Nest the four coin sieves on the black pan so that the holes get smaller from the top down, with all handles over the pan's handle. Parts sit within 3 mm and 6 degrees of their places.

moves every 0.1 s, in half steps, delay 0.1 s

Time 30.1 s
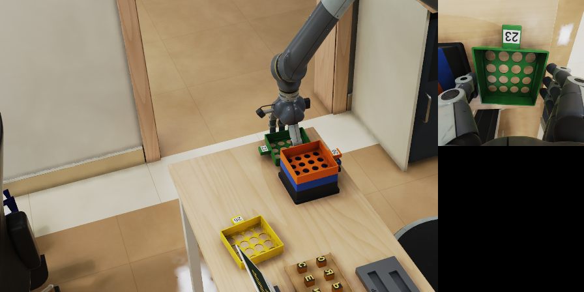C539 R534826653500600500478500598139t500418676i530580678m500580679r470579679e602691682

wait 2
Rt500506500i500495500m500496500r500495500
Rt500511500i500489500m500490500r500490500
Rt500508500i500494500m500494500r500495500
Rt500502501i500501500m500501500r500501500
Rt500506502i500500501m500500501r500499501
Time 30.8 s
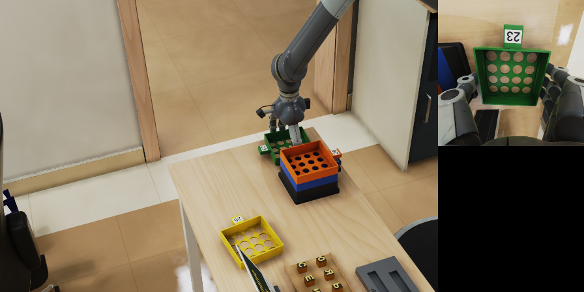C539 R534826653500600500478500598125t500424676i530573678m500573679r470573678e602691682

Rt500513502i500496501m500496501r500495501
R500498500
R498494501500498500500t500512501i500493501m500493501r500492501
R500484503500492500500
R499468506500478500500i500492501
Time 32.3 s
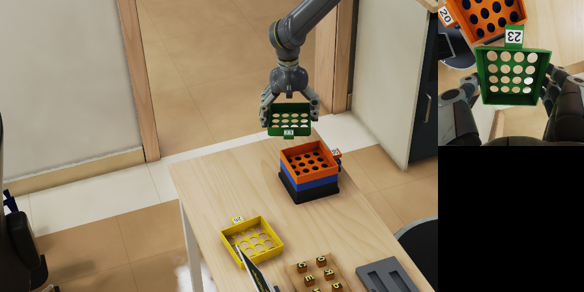C539 R534797650502600498400502503123t500427677i530573679m500574679r470574679e613691695

R516486450496412498500
R515490448496412498500
R516494447496412501500
R517498444496414501500
R516500447494420499500e476558504
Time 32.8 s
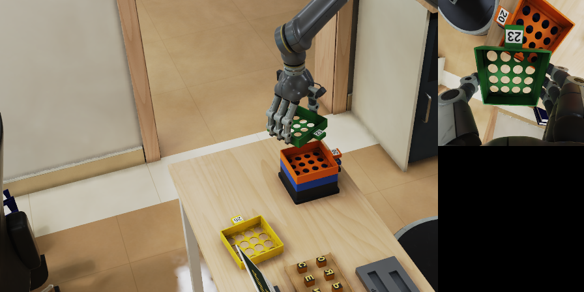C539 R539794636504600498434501425123t500427677i530573679m500574679r470574679e610699698

R514500454496436498500e476594514
R512502465497452500500e477620516
R510502469498458501500e477628506
R510502466498458501500e477630492
R513504459497456500500e477632474
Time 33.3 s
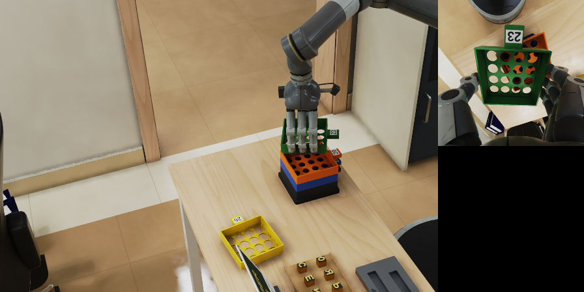C539 R543793624505600497488498401123t500427677i530573679m500574679r470573679e604726700

R514506454497452500500e475622457
R512510458498460501500e481598455
R510516466500472500500e487572460
R506512481500484500500e492538474
R504506492e498516490
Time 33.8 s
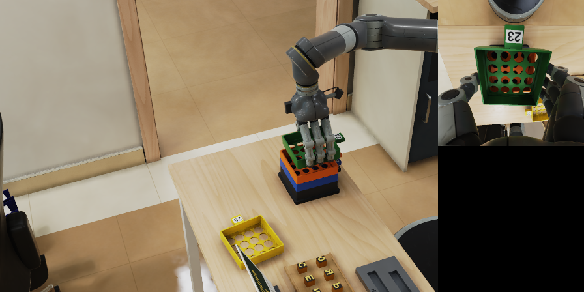C539 R546796613506600496527495404123t500427677i530573679m500574679r470573679e598756691

hold
R502500499502500499500
hold
hold
R500500500
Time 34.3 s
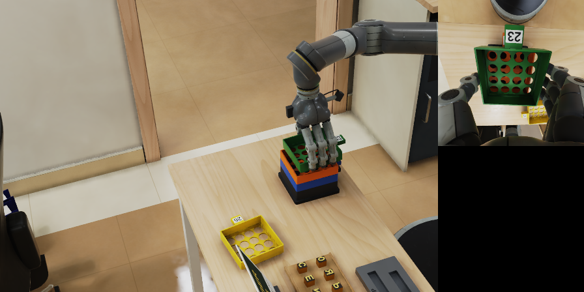C539 R546797612506600497530495405123t500427677i530573679m500574679r470573679e598758689

R495506503499500498500
R490516507e504524495
R489516508e504530492
R490512507
R495512503503500505500
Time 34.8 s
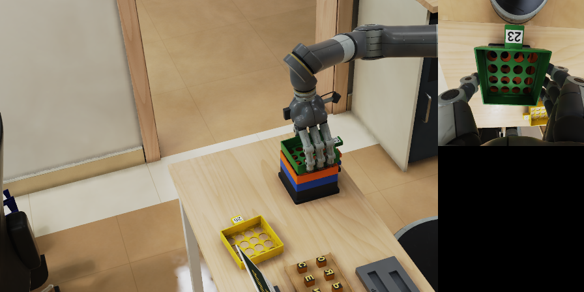C539 R544799613507600496530494405123t500427677i530573679m500574679r470573679e598762688

R502510499505500511500
R505506497504500509500
R505504497502500506500t500509501i500495501m500495501r500494501
R502504499502500503500t500503500i500498500m500498500r500498500
Rt500499500i500501500m500501500r500501500
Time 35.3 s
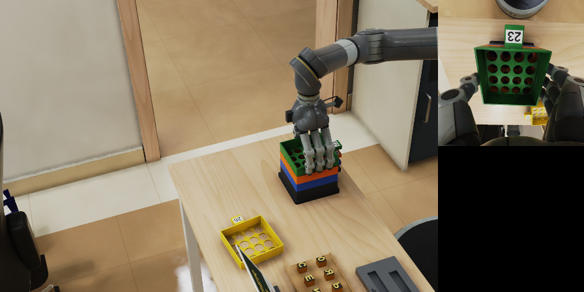C539 R544802613501600499530499405124t500427677i530573679m500574679r470574679e600765688

R500500500t500498500i500502500m500502500r500502500
Rt500497500i500504500m500504500r500504500
Rt500497500i500504500m500504500r500504500
Rt500495500m500502500
Rm500501500
R500498500t500497500i500501500r500501500
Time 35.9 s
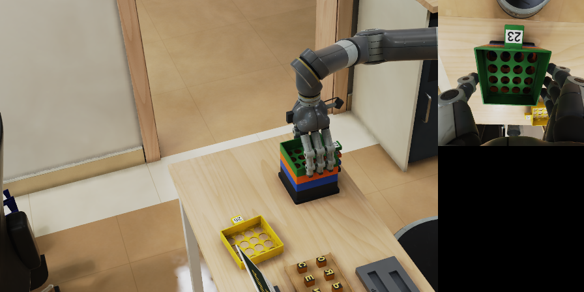C539 R544802613501600500530500405135t500421676i530579679m500578679r470579678e600765688

R500486497498504501500t500498500m500501500
R498474494497510500500
R487462478495518496500m500501499
R472456456494528495500
R460464436493540493500
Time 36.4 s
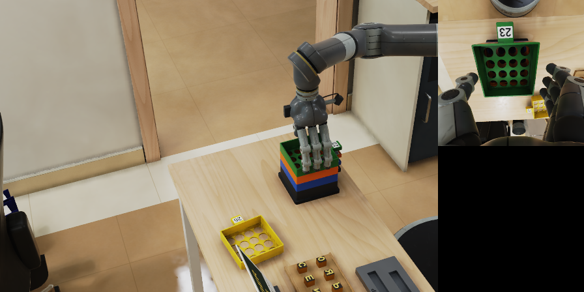C539 R542795609502600497519497402138t500418676i530579679m500579678r470580678e597759688

R454478425490548492500
R453490423489552491500e466486438
R453496423488556489500
R454500425489558488500i500501499
R454502425491558487500
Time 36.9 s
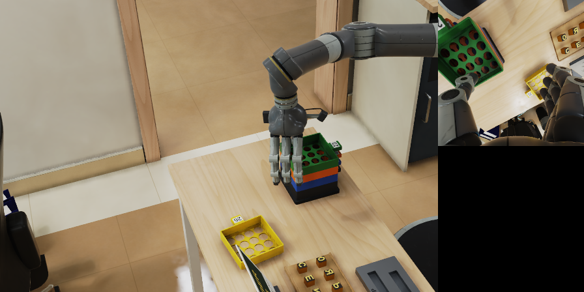C539 R529791588508599486470489405139t500418676i530579679m500580678r470580678e587749672

R454508425490556485500e480494436
R454514425490554485500e482502432
R457532428491554484500e487512433
R461548434493552483500
R469566449493544483500
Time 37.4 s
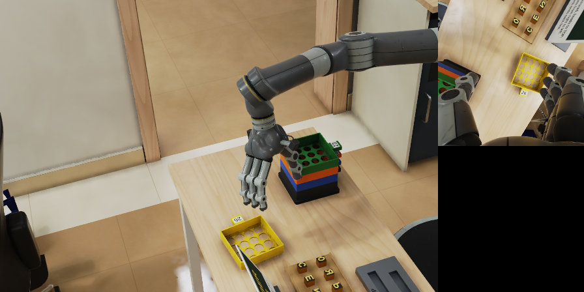C539 R517795567514595473424493435139t500418676i530580678m500580678r470580678e581746652

R476574463495536486500
R484566477497526492500
R492548489498514497500
R497526495497506500500
R500512500
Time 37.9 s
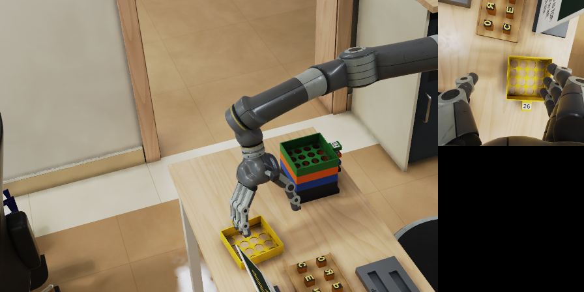C539 R512811559517593467410500456139t500418676i530580678m500580678r470580678e580752640

hold
hold
hold
B504500500
B516500500
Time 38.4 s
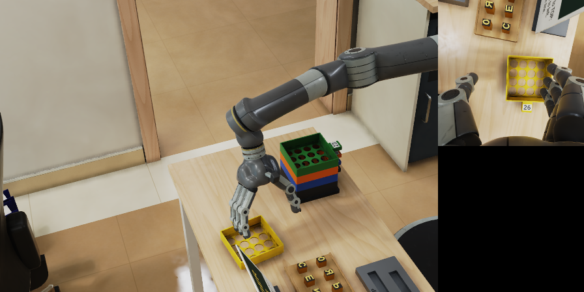C539 R512811559516593466410500457139t500418676i530580678m500580678r470580678e581753641

B530500500
B536500500
B530500500
B516500500
hold
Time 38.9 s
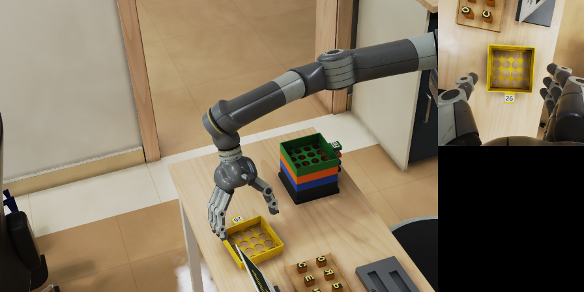C539 R497812559516593466410500457139t500418676i530580678m500580678r470580678e566753641

hold
hold
hold
hold
hold
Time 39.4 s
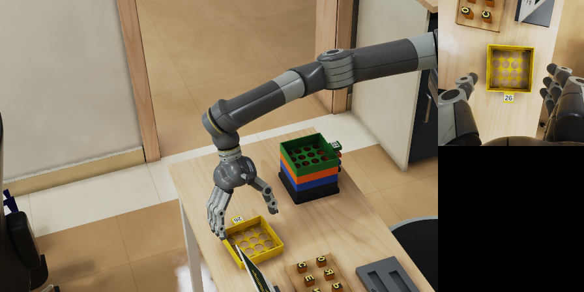C539 R497812559516593466410500457139t500418676i530580678m500580678r470580678e565753641

hold
hold
hold
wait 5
R503516493
R508532487
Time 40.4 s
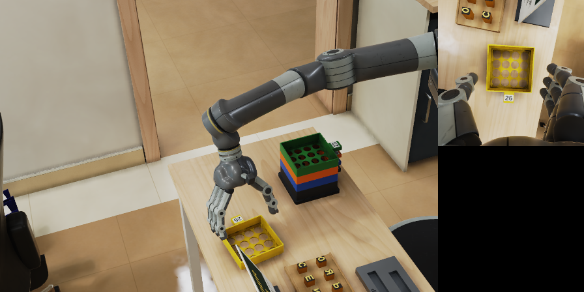C539 R497812559516593466410499457139t500418676i530580678m500580678r470580678e565753641

R508542484
R508544484
R507542485
R504532488500502500500
R503518493
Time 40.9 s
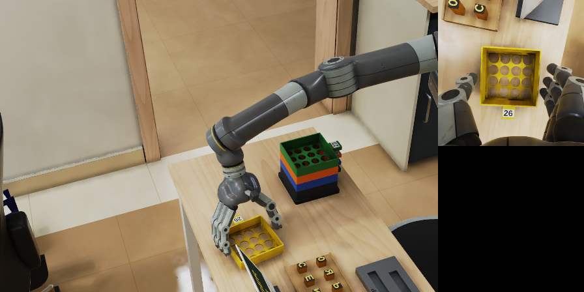C539 R499823555516593466410500457139t500418676i530580678m500580678r470580678e566758638

R502508499
hold
hold
hold
Rt500504499i500495500m500495500r500497499
Rt500511499i500489500m500489500r500489499
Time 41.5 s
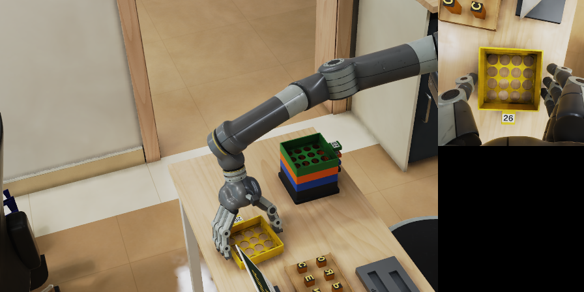C539 R499825554516593466410500457138t500418676i530580678m500580678r470580678e567759638

Rt500503501i500497501m500498501r500499501
Rt500497500i500497500m500498500r500498500
Rt500498500i500497500m500498500r500497500
Rt500506501i500493500m500493500r500492500
Rt500514502i500492501m500492501r500491501
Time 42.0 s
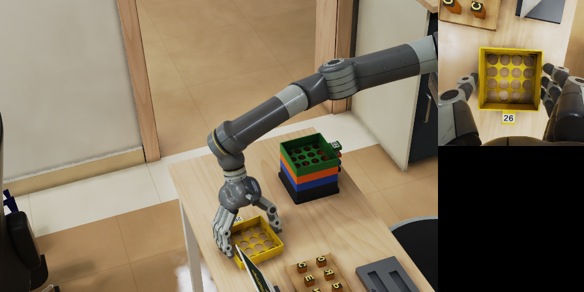C539 R499825554516593466410500457128t500421676i530571678m500572678r470572678e567759638

Rt500515502i500492501m500492501r500491501
R500498500t500515502i500491501m500491501r500491501
R500492500t500515502r500490501
R501484502500502500500i500491501
R506464505500510500500
R509444509502518499500
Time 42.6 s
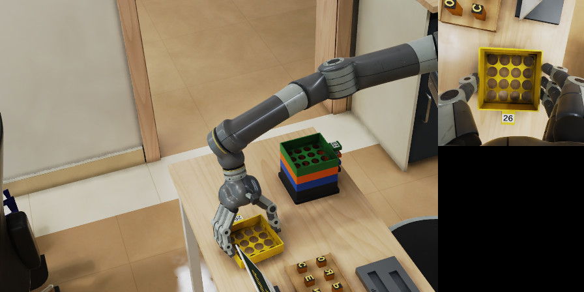C539 R499823554516593466409500458123t500424677i530570678m500570678r470570678e567758639

R514428520502528499500e501482558
R522422528502536499500e505478577
R529426538502540499500e509470586
R533434543502544499500
R536446548502546499500
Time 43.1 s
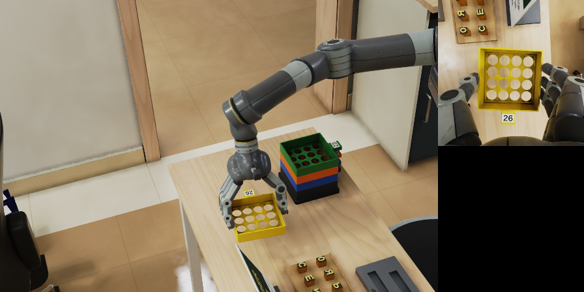C539 R504805560505593464401500486123t500424677i530570678m500570678r470570678e568752657

R540456550500546497500
R542462553500546497500e526468575
R544468555503546498500
R545474557503548498500
R545480557502548499500e533452565
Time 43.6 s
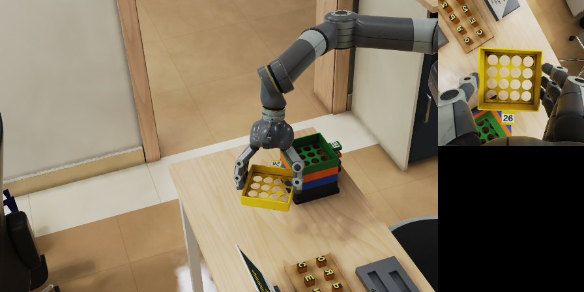C539 R515793575489594467405500532123t500424677i530570678m500570678r470570678e575742680

R546484558503546500500e536456558
R546486558504546499500e536450551
R547486560503546498500e538442547
R548492562503546498500e540442543
R548494564504546499500e542438539
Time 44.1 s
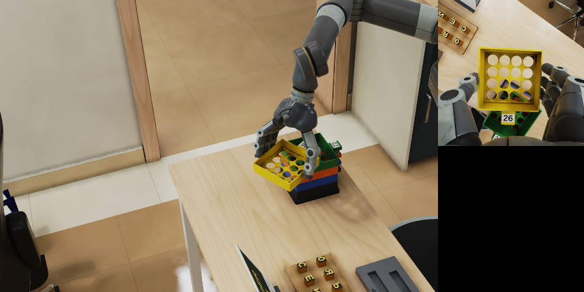C539 R528788591475594478430498571123t500424677i530570678m500570678r470570678e585728697

R549494566504544499500e545440537
R552496566504538499500e547448535
R549500566504532499500e547456533
R537506552503524500500
R525510536502514499500
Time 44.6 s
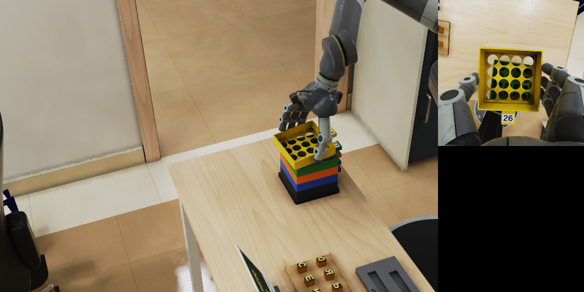C539 R542787610468594492463496593123t500424677i530570678m500570678r470570678e599714708

R513506518502506499500
R505502507
R501500502502500499500
hold
hold
